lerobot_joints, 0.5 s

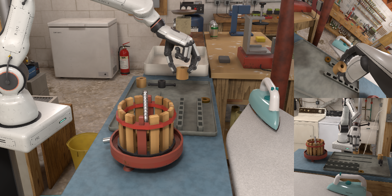R joints -35 14 97 -38 37 33, 635 359 176, 9 3 -100, 97 22 9, 43, tips 21 35 176, 34 100 178, 9 98 178, -14 59 80, -31 59 73. Torso joints 510. Base. Camera 941 -816 538, -34 86 -38, 93 36 -2
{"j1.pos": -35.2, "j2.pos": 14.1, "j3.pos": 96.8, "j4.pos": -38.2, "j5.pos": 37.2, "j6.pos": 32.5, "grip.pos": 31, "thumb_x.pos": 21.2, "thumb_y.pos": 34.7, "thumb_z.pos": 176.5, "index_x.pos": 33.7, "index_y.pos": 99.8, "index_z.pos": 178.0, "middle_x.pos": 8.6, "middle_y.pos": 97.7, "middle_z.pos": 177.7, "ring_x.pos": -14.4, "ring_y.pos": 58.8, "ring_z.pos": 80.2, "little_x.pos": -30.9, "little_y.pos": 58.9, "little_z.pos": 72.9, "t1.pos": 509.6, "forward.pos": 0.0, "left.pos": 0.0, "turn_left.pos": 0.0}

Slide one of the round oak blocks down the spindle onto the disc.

{"j1.pos": -23.5, "j2.pos": 3.6, "j3.pos": 104.3, "j4.pos": -23.2, "j5.pos": 36.3, "j6.pos": 10.9, "grip.pos": 21, "thumb_x.pos": 22.2, "thumb_y.pos": 52.7, "thumb_z.pos": 172.5, "index_x.pos": 32.5, "index_y.pos": 91.6, "index_z.pos": 176.1, "middle_x.pos": 8.2, "middle_y.pos": 88.2, "middle_z.pos": 174.9, "ring_x.pos": -14.4, "ring_y.pos": 60.6, "ring_z.pos": 79.6, "little_x.pos": -30.8, "little_y.pos": 59.8, "little_z.pos": 72.3, "t1.pos": 509.6, "forward.pos": -0.1, "left.pos": 0.0, "turn_left.pos": 0.0}
